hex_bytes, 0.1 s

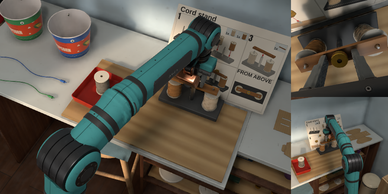R 182 985 819, 0 100 0, 87 0 -49, 46. Camera 1123, 1 80 60, 100 -1 0

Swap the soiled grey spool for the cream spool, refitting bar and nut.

7F480074D8007FC7C738B
